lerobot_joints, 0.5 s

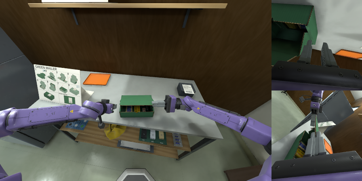R joints 80 66 81 105 21 -62 23, 470 -109 182, -1 100 0, 47 0 88, 2. L joints 114 63 60 137 -113 -64 95, 489 152 133, 65 -21 -73, 22 97 -9, 28. Torso joints 748. Base. Head 0 44. Camera 132 0 618, 72 0 -69, 0 -100 0
{"right_j1.pos": 79.6, "right_j2.pos": 66.4, "right_j3.pos": 80.9, "right_j4.pos": 104.8, "right_j5.pos": 21.0, "right_j6.pos": -61.5, "right_j7.pos": 23.4, "right_grip.pos": 2, "left_j1.pos": 113.7, "left_j2.pos": 63.3, "left_j3.pos": 60.1, "left_j4.pos": 136.5, "left_j5.pos": -113.0, "left_j6.pos": -64.2, "left_j7.pos": 95.0, "left_grip.pos": 30, "t1.pos": 748.3, "forward.pos": 0.0, "left.pos": 0.0, "turn_left.pos": 0.0, "pan.pos": 0.1, "tilt.pos": 43.9}

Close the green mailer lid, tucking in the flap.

{"right_j1.pos": 71.4, "right_j2.pos": 66.3, "right_j3.pos": 87.2, "right_j4.pos": 104.4, "right_j5.pos": 17.8, "right_j6.pos": -61.5, "right_j7.pos": 1.2, "right_grip.pos": 0, "left_j1.pos": 121.8, "left_j2.pos": 55.0, "left_j3.pos": 62.7, "left_j4.pos": 127.0, "left_j5.pos": -85.5, "left_j6.pos": -73.1, "left_j7.pos": 67.5, "left_grip.pos": 50, "t1.pos": 750.9, "forward.pos": 0.0, "left.pos": 0.0, "turn_left.pos": 0.0, "pan.pos": 0.1, "tilt.pos": 43.9}
